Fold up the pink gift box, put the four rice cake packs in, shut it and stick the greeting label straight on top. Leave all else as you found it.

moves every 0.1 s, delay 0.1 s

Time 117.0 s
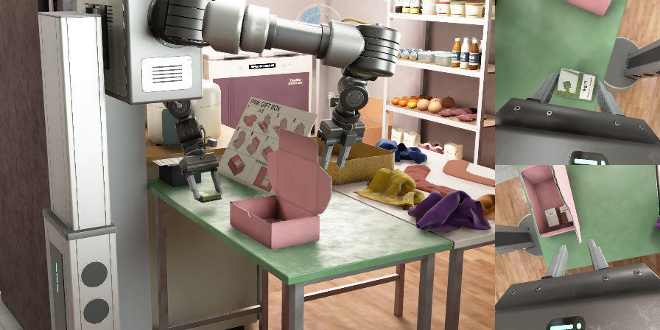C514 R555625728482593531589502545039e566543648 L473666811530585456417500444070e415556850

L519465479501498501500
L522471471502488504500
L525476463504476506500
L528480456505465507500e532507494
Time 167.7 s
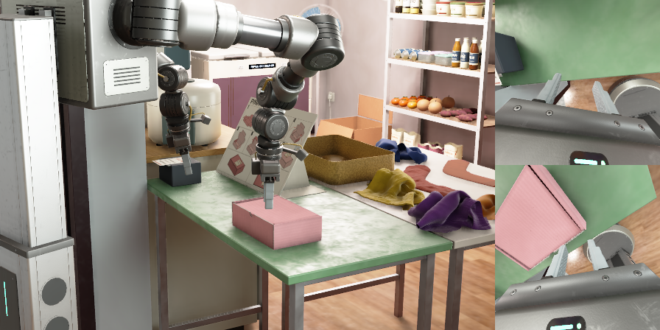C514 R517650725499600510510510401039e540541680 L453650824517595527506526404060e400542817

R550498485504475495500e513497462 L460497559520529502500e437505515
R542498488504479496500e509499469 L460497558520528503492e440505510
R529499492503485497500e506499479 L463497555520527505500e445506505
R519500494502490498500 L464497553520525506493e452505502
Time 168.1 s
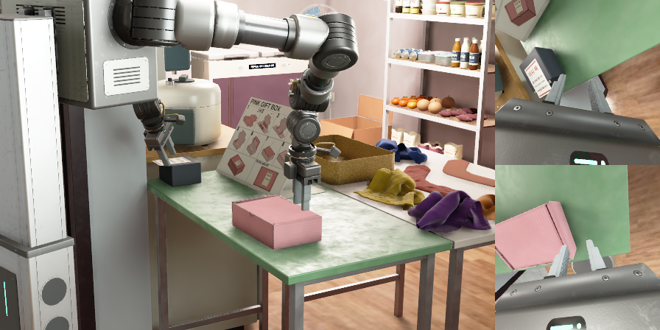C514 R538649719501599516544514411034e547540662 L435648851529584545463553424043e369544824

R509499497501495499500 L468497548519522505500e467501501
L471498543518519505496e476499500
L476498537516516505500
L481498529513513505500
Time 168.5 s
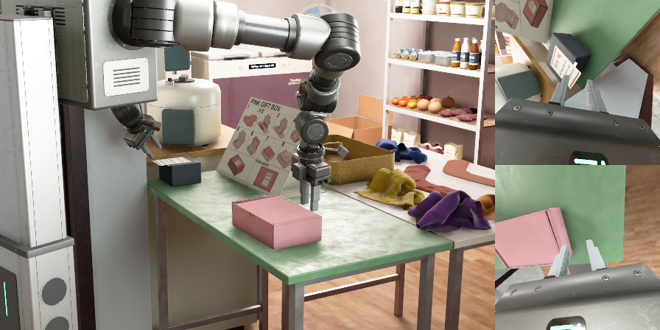C514 R540649718501599517548514414034e547539660 L422647870537574556441565453032e357545824

L487499520509509503500
L492499513506505502500
L496500506503502501500
L499500501501501501497
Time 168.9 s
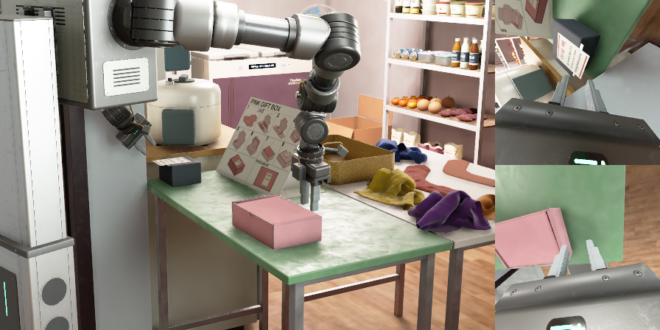C514 R540649718501599517548514413034e547539660 L418647876539570560435567465032e355545824

L500500500500500500497
R500500500
hold
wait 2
L502507502
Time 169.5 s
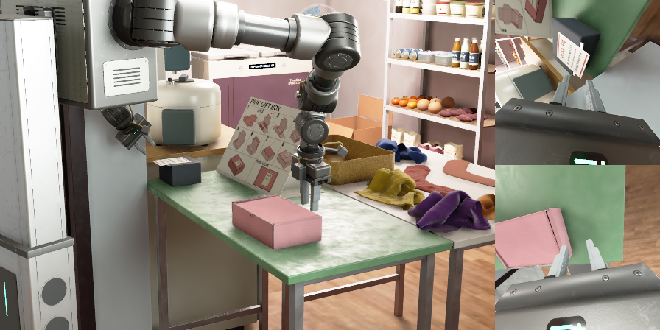C514 R540649718501599517548514413034e547539660 L418647876539570560435567465029e355545824

L504515506
L506522509
L507525511
L509522510
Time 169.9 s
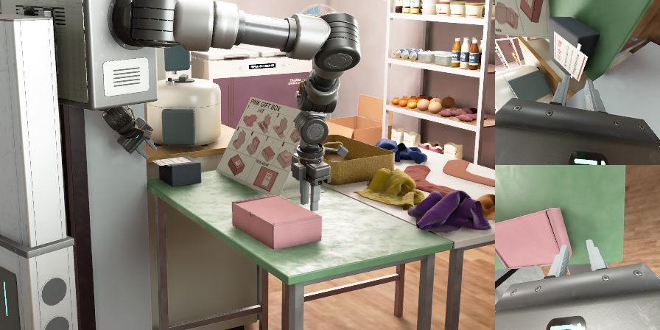C514 R540649718501599517548514413034e547539660 L419652879539570560435567465029e360550823

L510514508
L509506506
L508502504
L507501503
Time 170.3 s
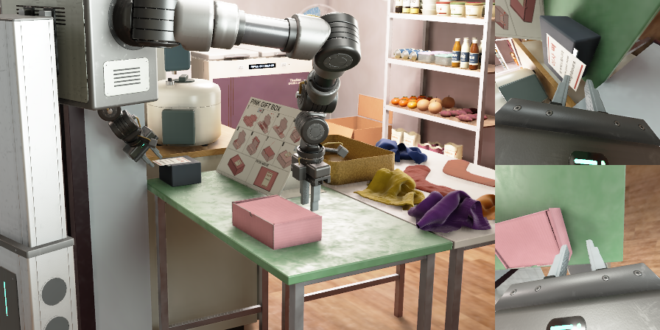C514 R540649718501599517548514413034e547539660 L423659882540570560435567465029e367557821

L506500503
L505497503
L503493502
L502491501
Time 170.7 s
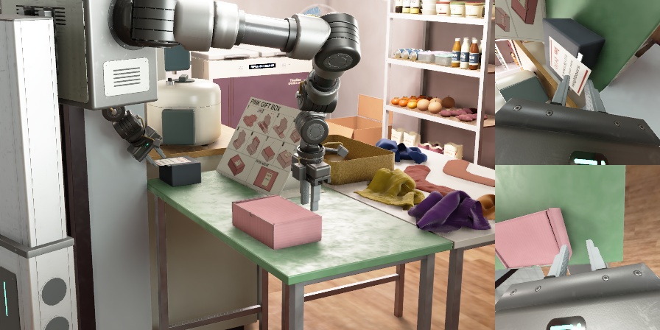C514 R540649718501599517548514413034e547539660 L426659884539570560434567465029e369557821

L502492501
L501495501
hold
hold
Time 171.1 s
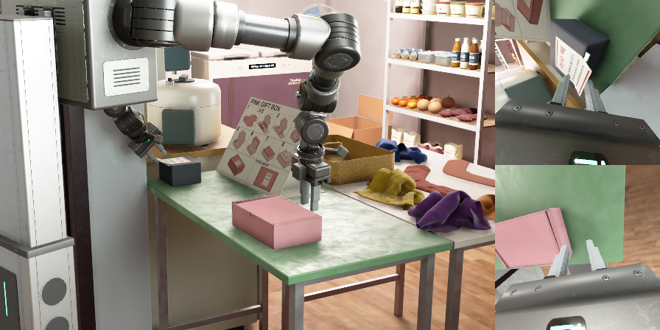C514 R540649718501599517548514413034e547539660 L427656884539570560435567465029e368556821

L500500500500500500471
R500500500
hold
hold
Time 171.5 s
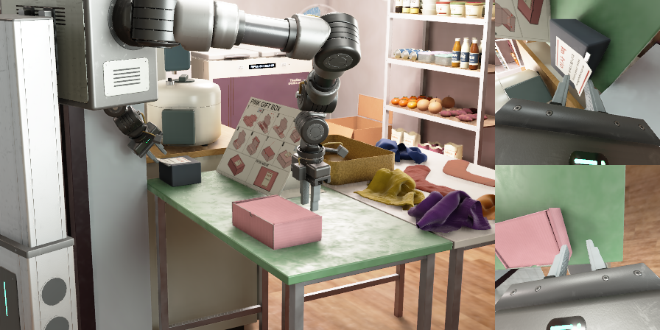C514 R540649718501599517548514413034e547539660 L427656884539570560434567465028e368556821

hold
hold
hold
hold
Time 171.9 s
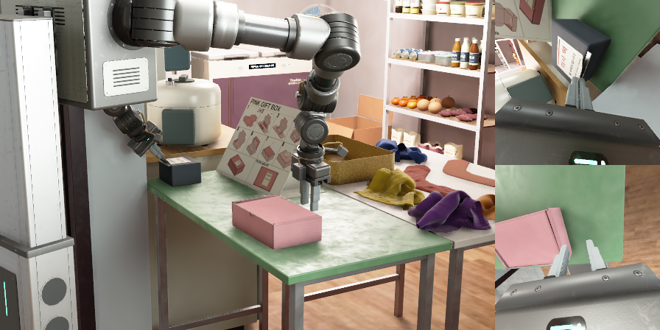C514 R540649718501599517548514413034e547539660 L427655884540569560435567465000e368555821

L502500502
L505496503
L509489505
L512482506
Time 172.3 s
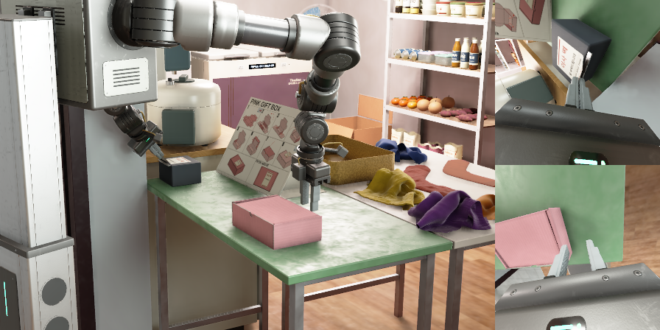C514 R540649718501599517548514413034e547539660 L427654884539570560434567465000e368555822

L512478506
L513476506
L514474507
L514471507
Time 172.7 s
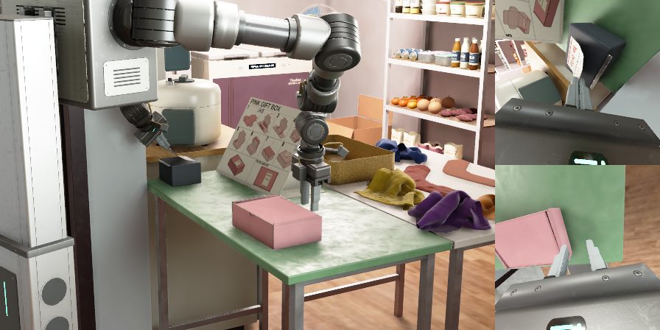C514 R540649718501599517548514413034e547539660 L432646887539570560434567465000e370549823

L508469504
L501469501
L499478498
L502490494
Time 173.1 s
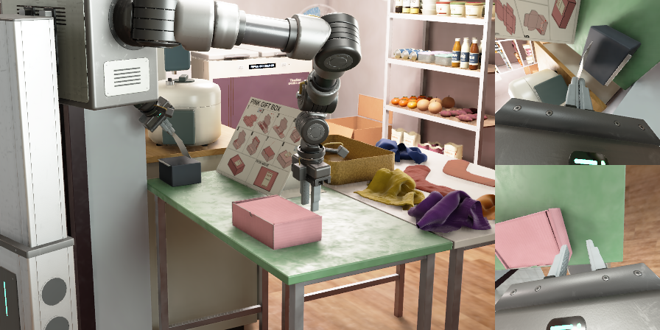C514 R540649718501599517548514413034e547539660 L436632889539570560435567465000e368539825

L506499489
L511501484
L516502475
L520501468501500499500
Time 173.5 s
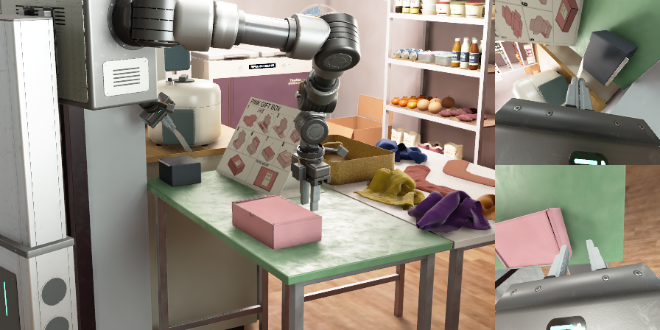C514 R540649718501599517548514413034e547539660 L439632883539570560435567465000e369538825

L523501462
L526502457
L530503453500500499500
L533504448500500499500e528505495
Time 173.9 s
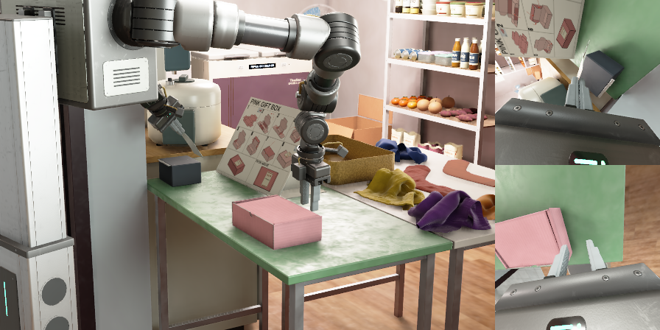C514 R540649718501599517548514413034e547539660 L447632869540569560435568466000e373538825

L534504444501500499500e533507493
L536503442501500499500
L538503438501499499500
L539502438501499499500
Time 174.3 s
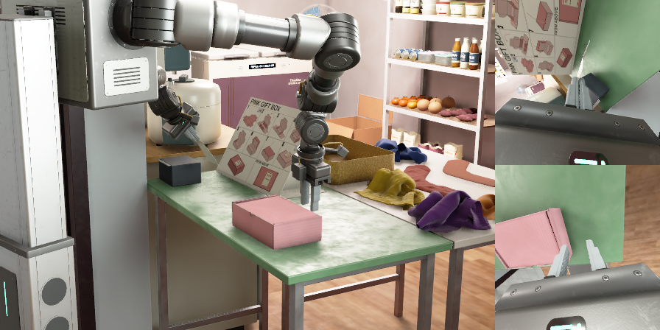C514 R540649718501599517548514413034e547539660 L462634846541568561436569466000e386542822

L539504437500500499500
L539504436500500499500
L539504436501500498500
L540504435
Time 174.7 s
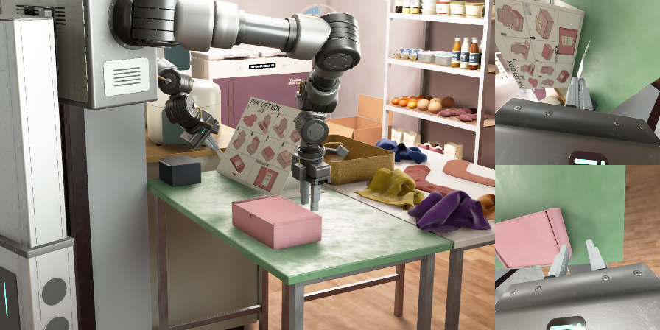C514 R540649718501599517548514413034e547539660 L480635817542566562438571466000e409555809

L539503436501499499500e542535454
L537503439501499499500e538531451
L535504442e536523450
L534503444501500499500e534516450
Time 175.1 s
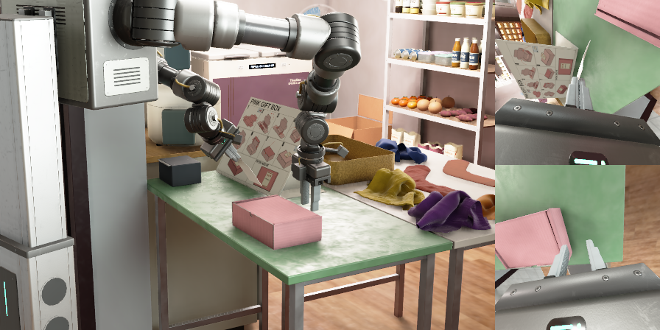C514 R540649718501599517548514413034e547539661 L494636794543565563439572467000e422565794

L532502448
L529502452501500499500
L526501458
L522502462500500499500
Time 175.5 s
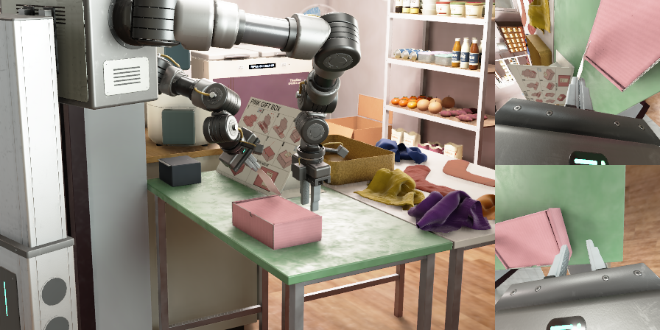C514 R540649718501599517548514413034e547539661 L508637772543564564440573467000e435570773

L518502469
L515501475500500499500
L511500482e506501483
L507500489e502503491
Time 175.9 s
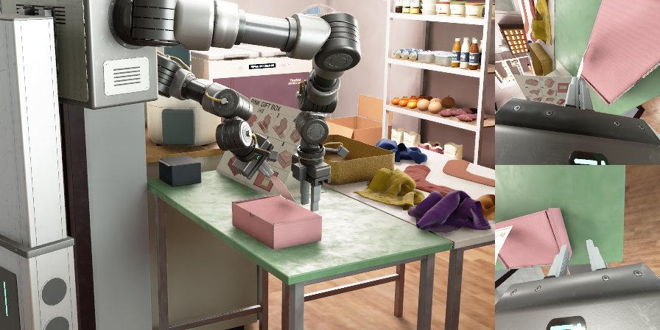C514 R540649718501599517548514413034e547539661 L517638757544563564441574467000e443570757

hold
L500500499
hold
hold
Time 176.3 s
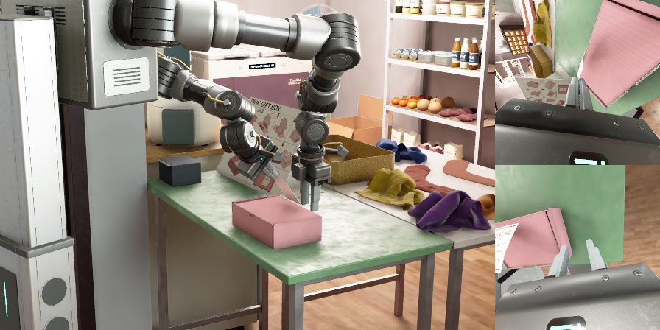C514 R540649718501599517548514413034e547539660 L518638755544563564441574467000e443570756

hold
hold
L500500501
hold
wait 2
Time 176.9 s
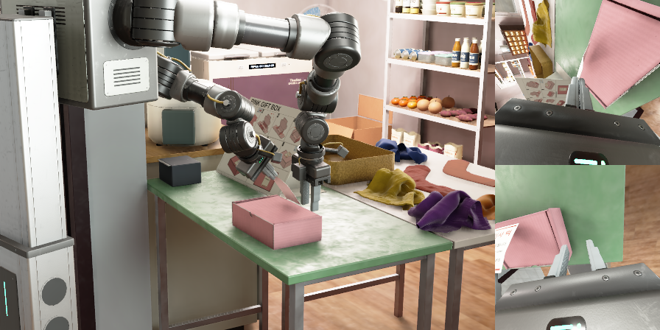C514 R540649718501599517548514413034e547539660 L518638755544563564441574467000e443570756

R502500503499500500500 L499502500
R504500508498500500500 L499504499
R506500515496500499500 L499507498e496507499
R508501521495500499500 L497509497e495509499
R509502526494500499500 L493512496e495509499
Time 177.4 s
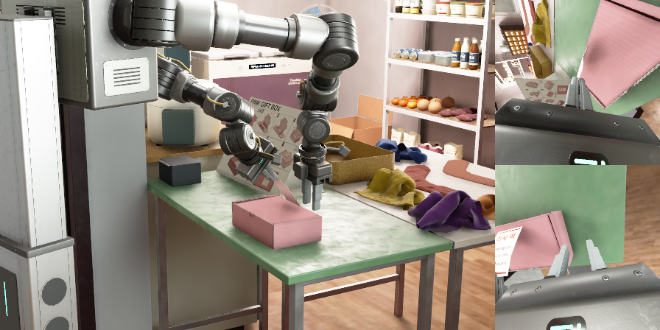C514 R542649721501599514548512413034e546539665 L518640754544563564441574467000e442571756

R509502529494500499500 L489514494500500499500
R508502531494500499500 L487516493
R505502530495500500500 L488517493
R500503529496500500500 L490520493e494511496
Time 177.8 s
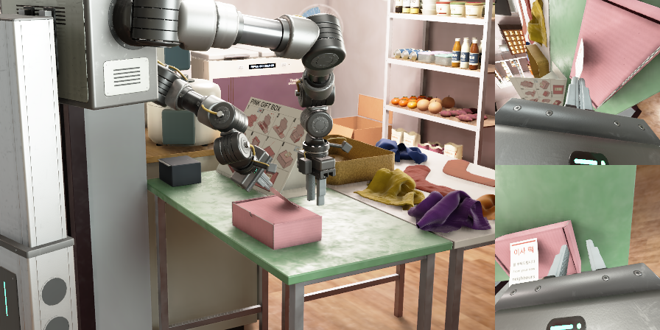C514 R546650733502600505548504412034e540541681 L514646752544563564442574467000e440575755

R495503528 L492520495e493512496
R487504530499500499500 L494518497e493511498
R478506533 L496515498e494509498
R471508535 L497510499e495507499
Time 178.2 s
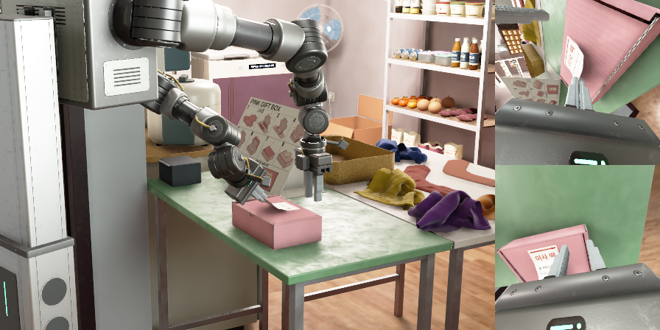C514 R542652747502600501548500412034e528546699 L511655750544563564442574467000e437581753

R469509536 L498506500e496505500
R473510530 L499503500
R481511521
R491514510
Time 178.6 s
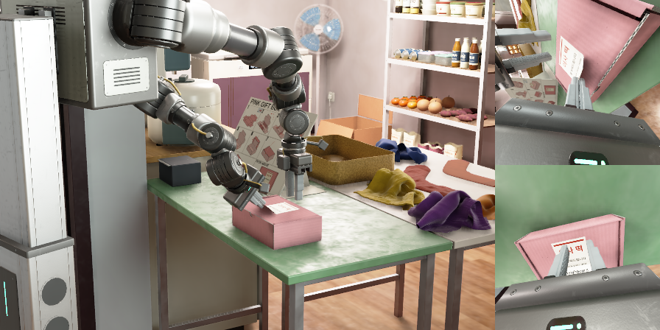C514 R531656760502600501548500412034e514552710 L510657750544563564442574467000e436582753

R498516503
R501514500
R500510500 L501500499500500500520
R500506500
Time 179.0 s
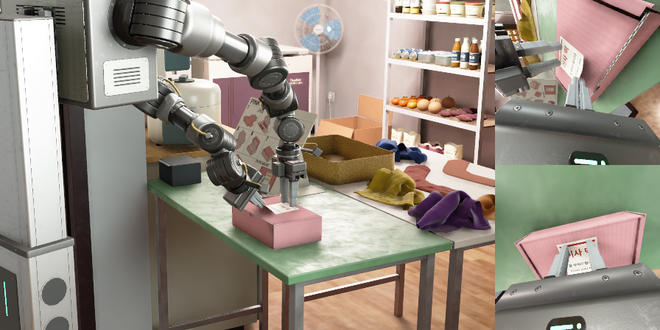C514 R529661762502600501548500412034e510557712 L510657750544563564442574467000e436582753

R500503500
R500503500500499500500 L500500499
hold
hold
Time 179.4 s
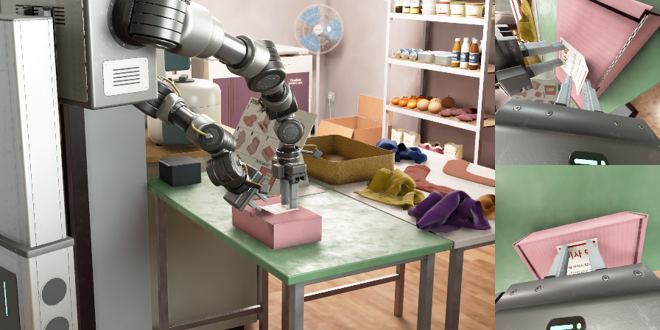C514 R529662761502600501548500412033e509558712 L510657750544563564442575467020e436582753

hold
hold
hold
L501500501
hold
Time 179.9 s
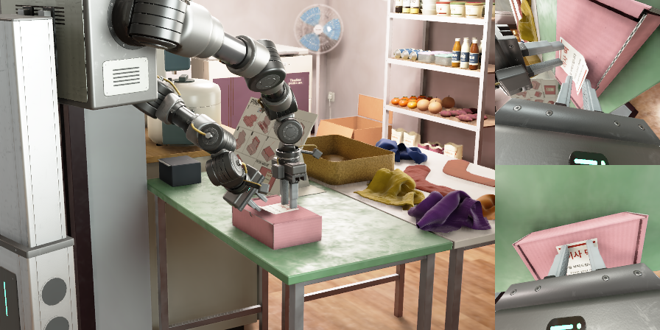C514 R529662761502600501549500413034e509558712 L510657750544563564442575467020e436582753

hold
L501501501
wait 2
L498499499499500501500
L495499497499500502500
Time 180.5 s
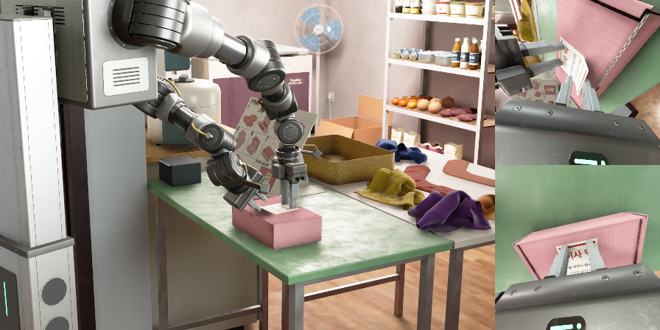C514 R529662761502600501549500413034e509558712 L510657750544563564442575467020e436582753

L491499495498500503500
L488499493498500504500
L486499492498500504500
L485499492498500504500
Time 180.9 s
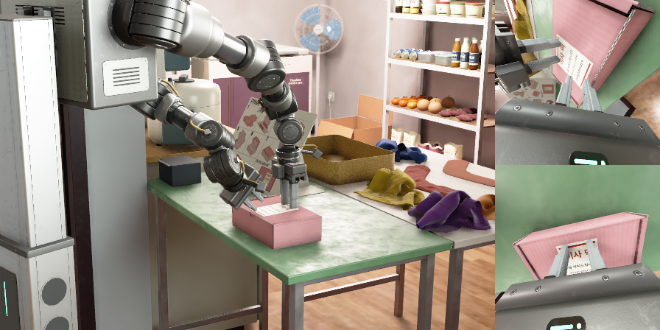C514 R529662761502600501549500413034e509558712 L507656748542566563439571466020e434583755

L488497494498500504500
L490496499498500503504
L490496512496501500500
L488496527494502498511
